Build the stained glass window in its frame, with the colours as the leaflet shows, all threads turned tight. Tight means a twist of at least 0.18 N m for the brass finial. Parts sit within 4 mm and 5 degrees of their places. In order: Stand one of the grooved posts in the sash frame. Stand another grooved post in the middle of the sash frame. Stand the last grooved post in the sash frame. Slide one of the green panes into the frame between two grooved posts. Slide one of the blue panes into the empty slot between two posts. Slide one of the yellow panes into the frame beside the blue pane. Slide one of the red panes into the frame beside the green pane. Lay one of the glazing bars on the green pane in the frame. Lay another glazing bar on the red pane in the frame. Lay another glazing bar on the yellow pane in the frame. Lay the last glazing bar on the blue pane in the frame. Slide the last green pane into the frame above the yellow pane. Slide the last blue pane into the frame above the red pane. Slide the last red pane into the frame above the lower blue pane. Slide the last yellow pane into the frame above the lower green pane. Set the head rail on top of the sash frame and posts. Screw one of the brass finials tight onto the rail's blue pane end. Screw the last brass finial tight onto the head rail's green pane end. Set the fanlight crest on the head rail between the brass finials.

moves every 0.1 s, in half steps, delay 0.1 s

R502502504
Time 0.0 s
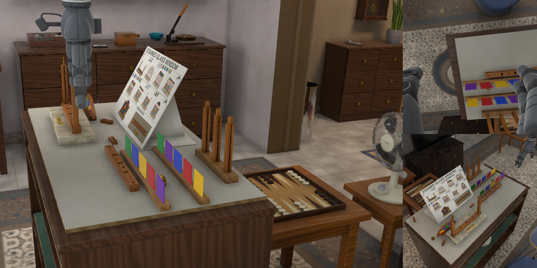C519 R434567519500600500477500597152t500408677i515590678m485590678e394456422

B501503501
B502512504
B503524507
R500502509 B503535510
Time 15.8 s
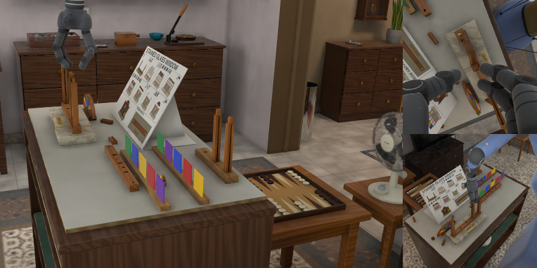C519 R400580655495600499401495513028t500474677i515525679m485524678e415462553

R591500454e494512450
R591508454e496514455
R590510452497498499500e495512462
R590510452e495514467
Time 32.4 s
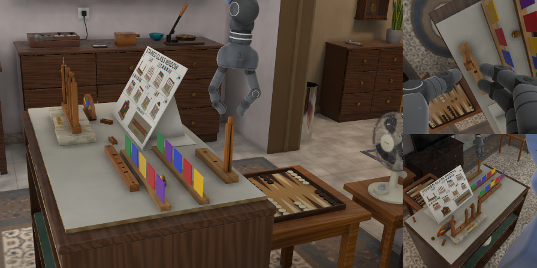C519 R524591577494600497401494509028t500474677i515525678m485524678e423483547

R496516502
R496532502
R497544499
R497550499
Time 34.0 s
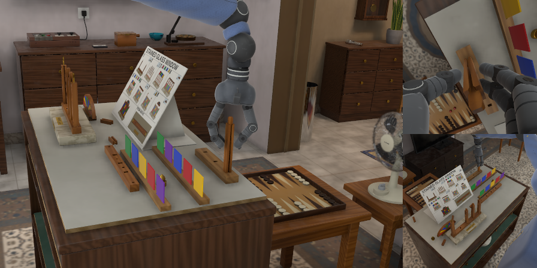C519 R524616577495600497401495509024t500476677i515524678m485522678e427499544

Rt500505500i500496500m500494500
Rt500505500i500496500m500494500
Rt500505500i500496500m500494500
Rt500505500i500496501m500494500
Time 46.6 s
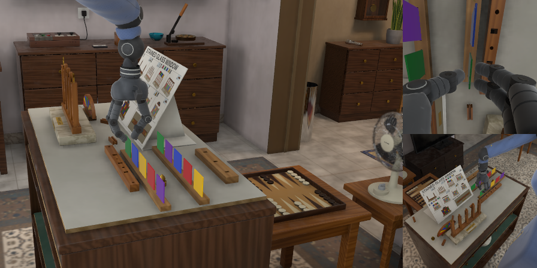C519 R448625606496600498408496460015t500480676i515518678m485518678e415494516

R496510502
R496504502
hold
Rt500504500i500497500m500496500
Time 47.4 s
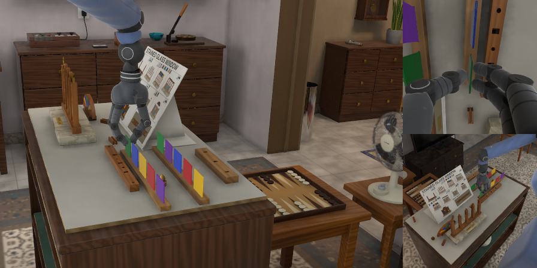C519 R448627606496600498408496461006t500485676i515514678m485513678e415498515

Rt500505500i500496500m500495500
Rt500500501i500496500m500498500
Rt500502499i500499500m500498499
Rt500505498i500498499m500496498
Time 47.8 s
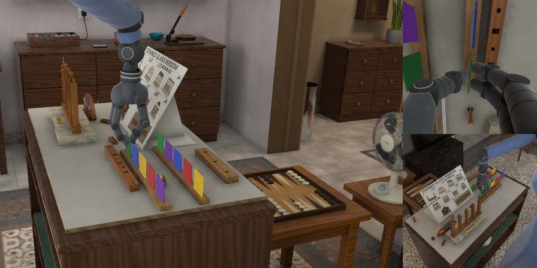C519 R448627606496600498408496461001t500488677i515511678m485511679e415498515

Rt500508496i500496498m500494497
Rt500508496i500495497
R496498502t500508497i500494498m500493498
R496484502t500508497
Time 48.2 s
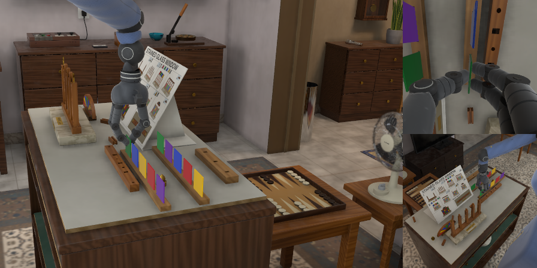C519 R448627606496600498408496461000t500489676i515511678m485510678e415498515

R496466502
R495444504m500493497
R489428510
R478416524e487456502
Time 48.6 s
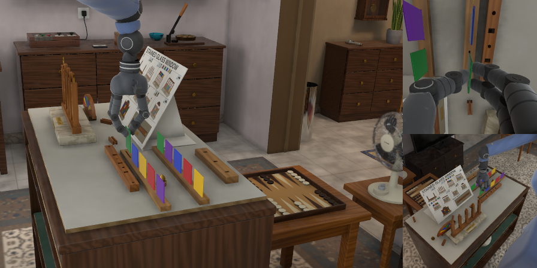C519 R448618607497600499408496461000t500489677i515511678m485509678e414495513

R465414537500500500500e490450511
R455422553e497452526
R446436564e504460536
R438448570e507466543
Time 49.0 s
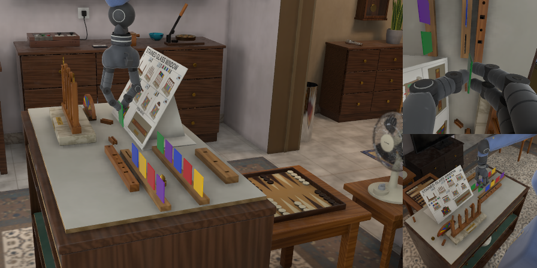C519 R440601616497600499408497461000t500489677i515511678m485509678e412485516

R435454573e503448552
R435456573501502502500e496432562
R435454573e496440560
R435454573
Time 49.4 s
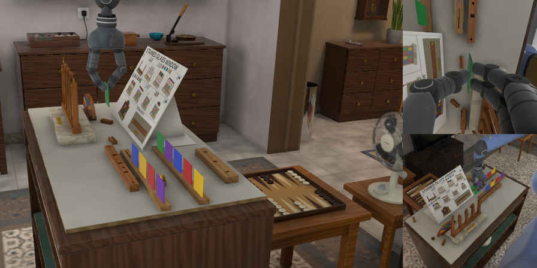C519 R427590631497600498408497462000t500489677i515511678m485509678e412473528

R435454573
R435454573500502500500
R435456573e496462562
R435456573e495462563
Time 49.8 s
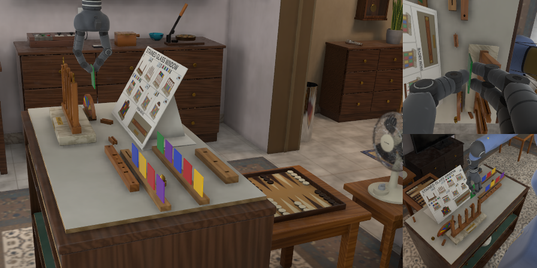C519 R413580647498600498407497463000t500489677i515511678m485509678e413464542

R435454573e494466561
R435454573e492466562
R435456573501502502500e490468562
R435456573e488468563
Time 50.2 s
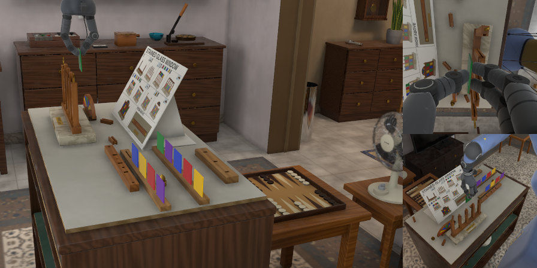C519 R399570663498600498407497463000t500489677i515511678m485509678e411455557

R436462571e488472563
R445486562501500502500e496488557
R457516549e506506550
R475532527e510516531
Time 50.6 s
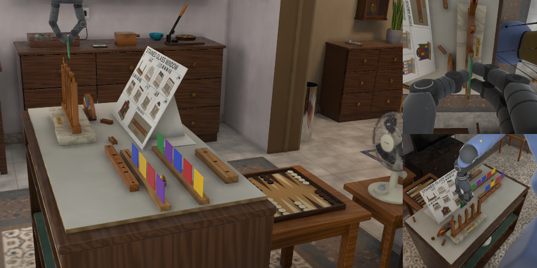C519 R387564677497600498407497464000t500489677i515511678m485509678e409449572

R491530509
R496518502
hold
hold
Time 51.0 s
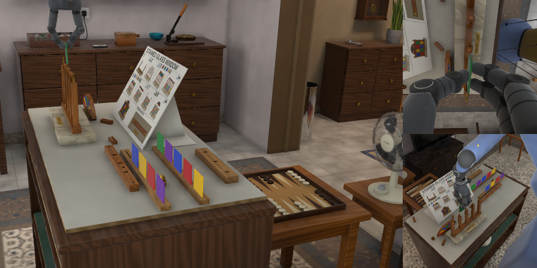C519 R385570679496600498407496464000t500489677i515511678m485509678e411452577

hold
hold
R498502501
hold
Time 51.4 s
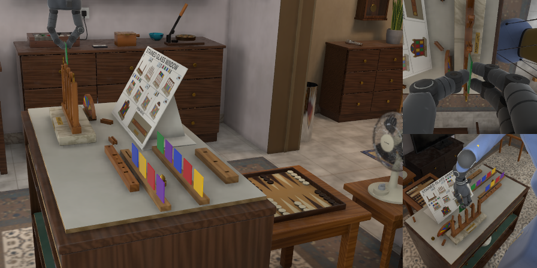C519 R385569679496600499407496464000t500489677i515511678m485509678e411452577

R497504499
hold
hold
hold
R498504501498498501500
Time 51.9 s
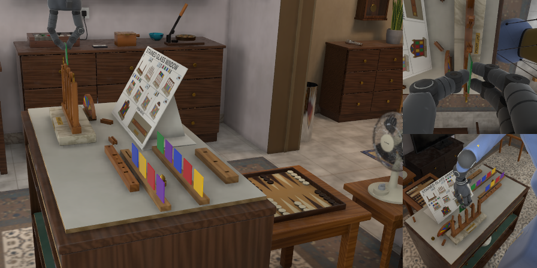C519 R385570679496600499407496464000t500489677i515511678m485509678e411453577

R499508503497494504500
R499508503497494504500
R499508503499496503500
R498508501
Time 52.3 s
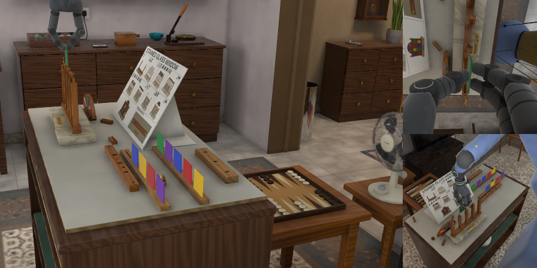C519 R385571679494600497408493461000t500489677i515511678m485509678e412453578

R498508501
R496512502
R496518502i500493497m500495498
R496520502
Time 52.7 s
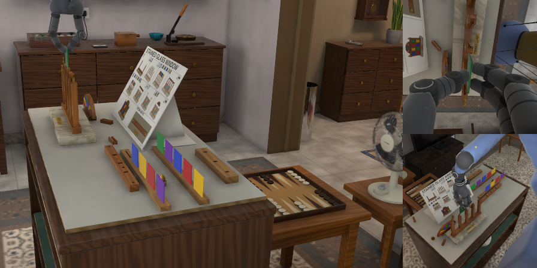C519 R385574679494600497409493460000t500489677i515511678m485509678e413455579

R498518501
R498518501
R496520502
R496524502
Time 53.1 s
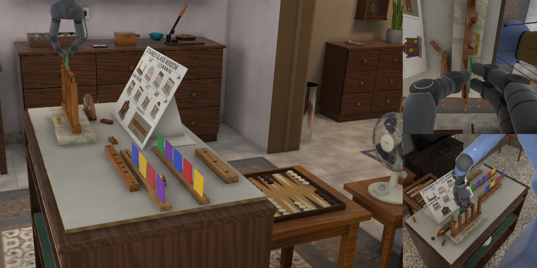C519 R385578679494600497409493460000t500489677i515510678m485510678e414457580

R498530501e505508506
R498536501e506512508
R496540502
R496546500
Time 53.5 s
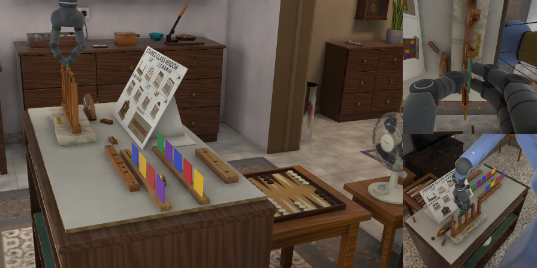C519 R385585679494600497409493460000t500489677i515510678m485510678e416460582

R498550501
R498554501
R498554501
R496554500e512528512
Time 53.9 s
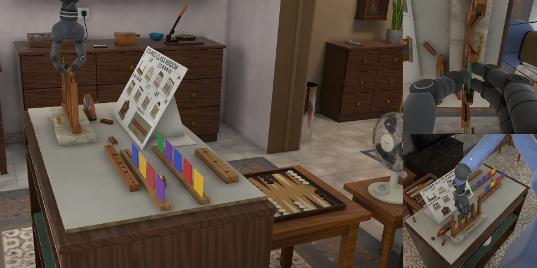C519 R385596679494600497409493460000t500489677i515510678m485510678e420467584

R496554500
R496552502
R498550501
R498542501
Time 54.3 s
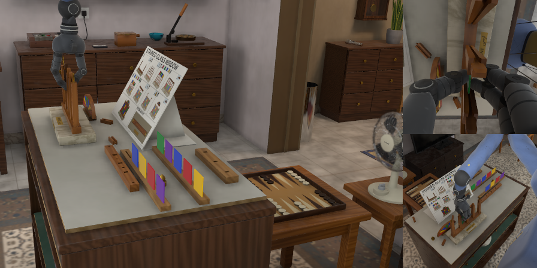C519 R385607679494600497409493460000t500489677i515510678m485510678e423475588

R498532501
R498522501
R496516502
R496510502
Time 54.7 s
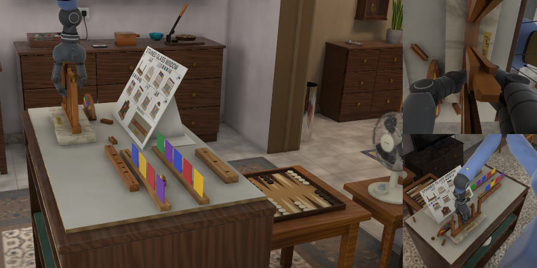C519 R385614679494600497409493460000t500489677i515510678m485510678e425480590

hold
hold
Rt500504499i500497499m500497499
Rt500499500i500499500m500499500
Rt500498500i500501500m500501500
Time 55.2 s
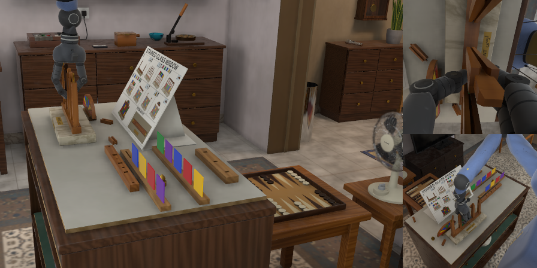C519 R385614679494600497409493460000t500489677i515511678m485510678e425481590

Rt500497500i500503500m500503500
Rt500497500i500504500m500504500
Rt500495500i500506500m500507500
Rm500505500
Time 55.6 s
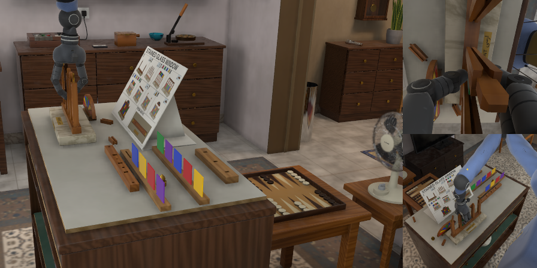C519 R385614679494600497409493460006t500485677i515514678m485513678e425481590

hold
Ri500501500
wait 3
R498486501
R498468501e487468491
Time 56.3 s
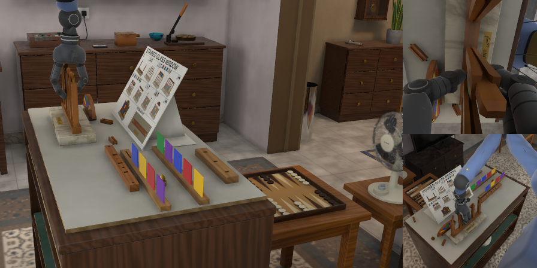C519 R385614679494600497409493460013t500482677i515517678m485517679e425481590

R497444499e481454485
R496426500
R496412502
R500404500t500499500i500501500m500501500
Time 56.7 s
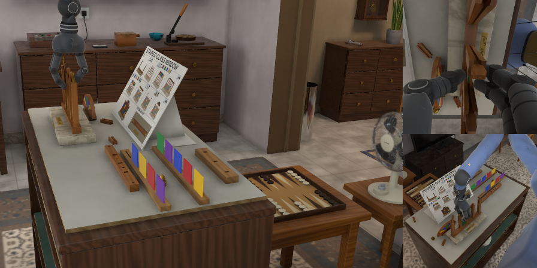C519 R385603679494600497408494460013t500482677i515517678m485517679e422472587

R514404491e467438460
R530412479e468442447
R547428464
R561446451499500498500
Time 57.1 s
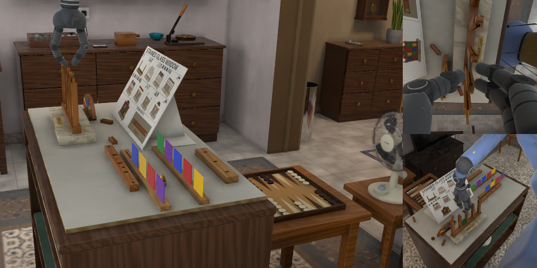C519 R389582677494600497408494460015t500481677i515518678m485518679e416460577

R565476437
R561504428e495506420
R558524423e498516421
R556532422e500524422
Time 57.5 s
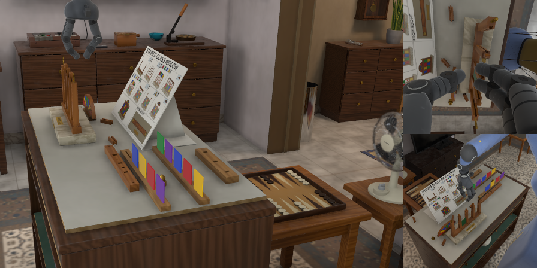C519 R403575663495600498408494460015t500481677i515518678m485518679e413458560

R551538422499500498500e500530422
R551538422e497530424
R551536422e495530425
R553536421e493530426
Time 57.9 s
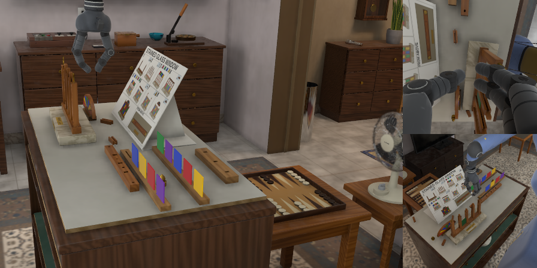C519 R416583646495600498408494460015t500481677i515518678m485518679e413464543

R553536421e492532428
R553536421e489530432
R553536421e486528434
R553536421e486528438
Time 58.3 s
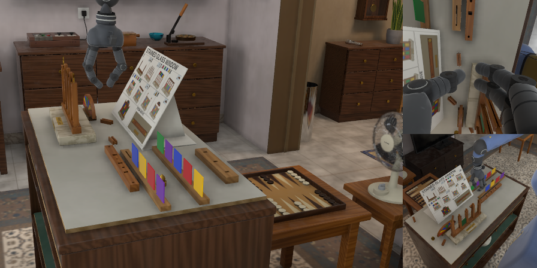C519 R428591628495600498408494460015t500481677i515518678m485518679e412472528

R553536421500500496500e484532439
R551536422e484534439
R553536421e485532445
R554536423e485530450
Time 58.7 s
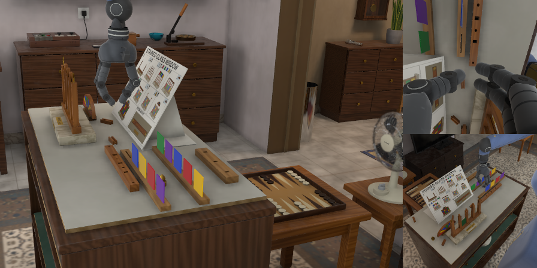C519 R440599610496600499408495460015t500481677i515518678m485518679e408479514

R552540424e485530456
R548544428e488530461
R536552445e497532475
R523558465e503530488
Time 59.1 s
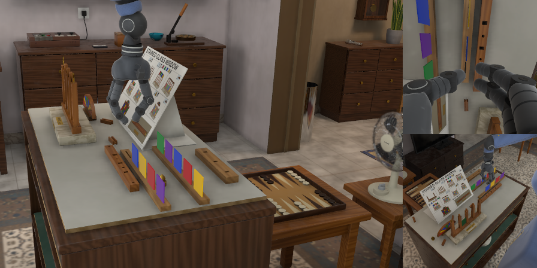C519 R453607593496600499408496460015t500481677i515518678m485518679e405485505

R510550484
R501536497e505528493
R498516501e503522492
hold
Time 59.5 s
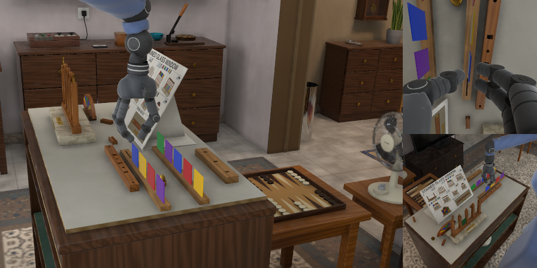C519 R456618588496600498408496460015t500481677i515518678m485518679e407491503

hold
hold
hold
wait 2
R497498504
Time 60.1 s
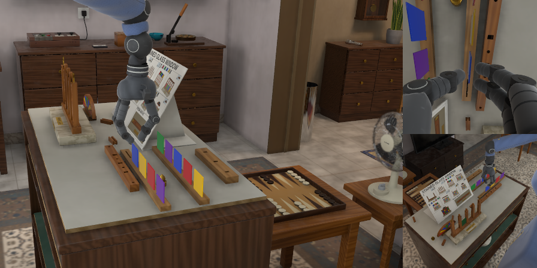C519 R456619588497600498408496460015t500481677i515518678m485518679e407493503

hold
hold
hold
R497510499
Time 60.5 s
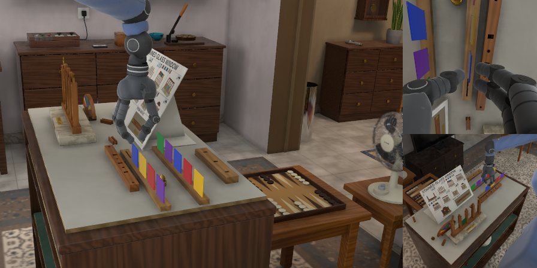C519 R456618588497600498408496460015t500481677i515518678m485518679e407492503

R497520499500502500500
R498530501
R496534502
R496530500
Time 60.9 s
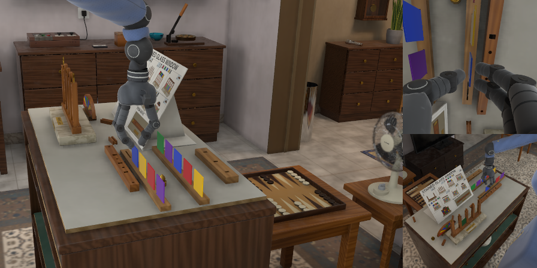C519 R456623588496600498408496461015t500481677i515518678m485518679e408494503

R497520499e503524492
R497510499
hold
hold
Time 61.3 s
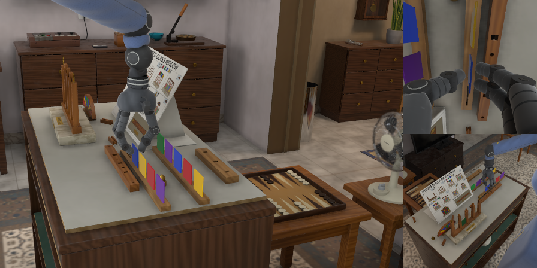C519 R456627588496600498408496461015t500481677i515518678m485518679e409498503

Rt500505500i500496500m500495500
Ri500495500m500494500
Rt500505500i500495500m500494500
Rt500505500i500495500m500494500
Rt500505500i500495500m500494500
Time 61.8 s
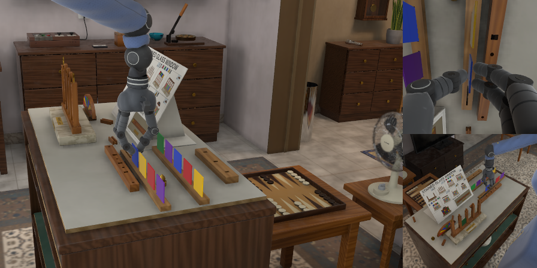C519 R456627588496600498408496461005t500486677i515514678m485513679e409498503

Rt500505500i500495500m500495499
Rt500502499i500499500m500497499
Rt500505497i500498498m500495497
Rt500507496i500495497m500493497
Rt500509496i500494497m500493497
hold
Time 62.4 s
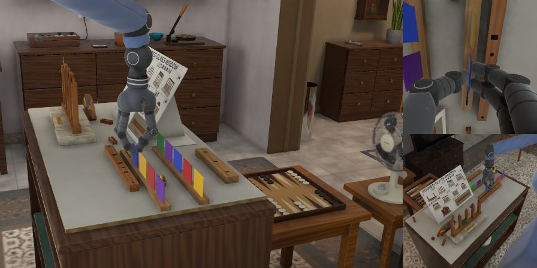C519 R456627588496600498408496461000t500489677i515511678m485510679e409498503

Rt500508497m500493497
hold
hold
R498486501
R496466502
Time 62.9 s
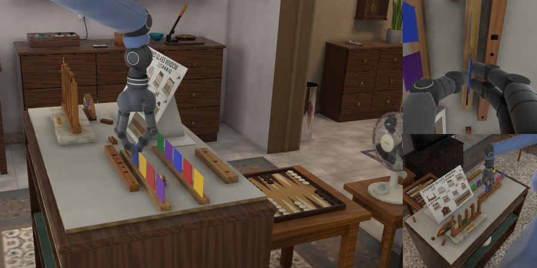C519 R456627588496600498408496461000t500489677i515511678m485510679e409498503

R494442505
R488424512500502500500
R477414527e487458502
R465412542e493454512
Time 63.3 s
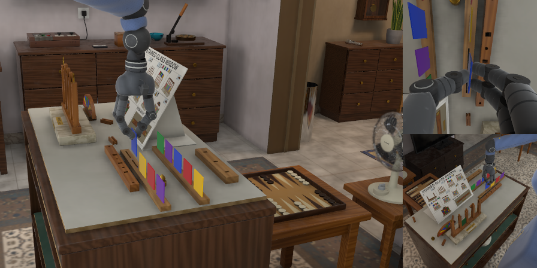C519 R454613590497600499408497462000t500489677i515511678m485510678e406494501

R454424556e499458521
R443438565e505462529
R437448572e508464536
R436452575e511466541
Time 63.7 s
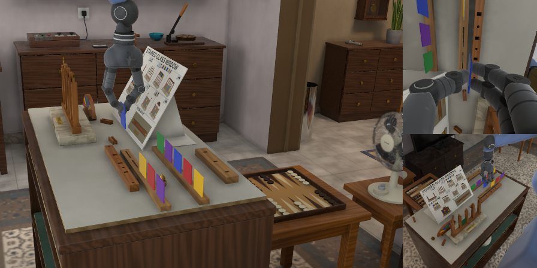C519 R444597602497600498408497462000t500489677i515511678m485510678e406485505

R435456578501502502500e510462544
R435456578e502436555
R433454577e498432561
R433454577e502450555
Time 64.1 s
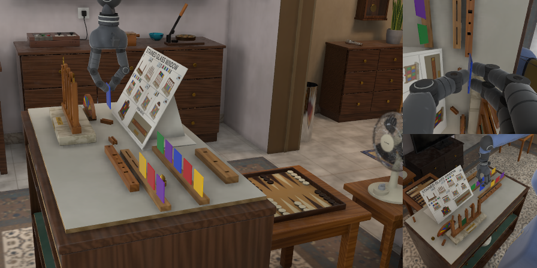C519 R430587618497600498407497463000t500489677i515511678m485510678e407474516

R434456576e505464551
R436456575501502502500e504464554
R434456576e501464557
R433454577e500464560
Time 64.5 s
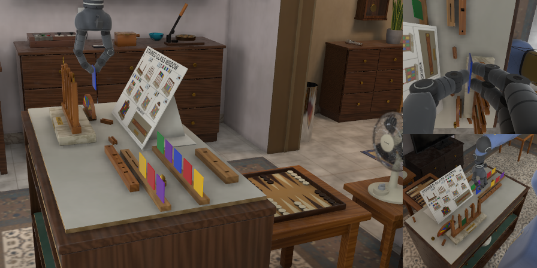C519 R416578634497600498407496463000t500489677i515511678m485510678e408463529

R434454579e500464560
R435456578e497464563
R434456576e495466563
R436460575501502502500e495470563
